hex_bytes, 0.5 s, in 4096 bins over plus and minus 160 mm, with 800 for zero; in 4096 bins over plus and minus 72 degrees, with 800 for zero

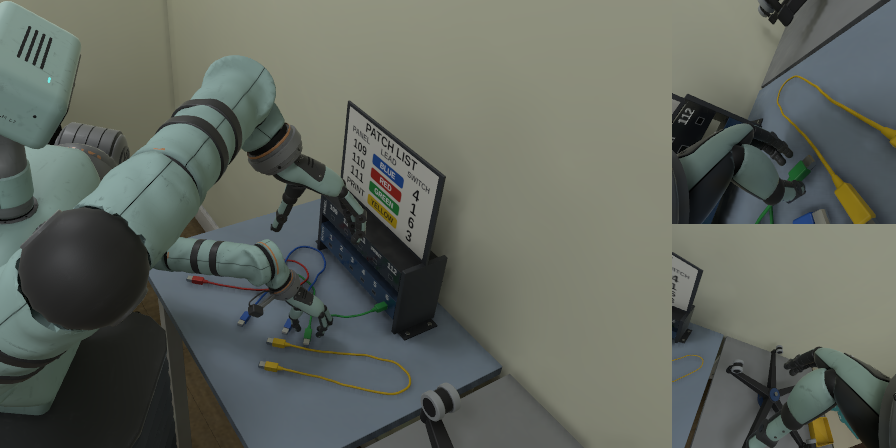R 14 515 663, 0 100 0, 100 0 -4, 81, tips 13 -10 103, 18 89 104, 3 90 105. L 21 1017 969, 2 99 14, -100 0 10, 30, tips 12 -18 105, 20 -61 106, 5 -61 106. Base. Camera 1824, 5 61 79, 100 -8 0

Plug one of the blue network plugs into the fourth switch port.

8008008008008008000008008008008008008008008008007C38056328008008009E3800800800800800800800800800800800800
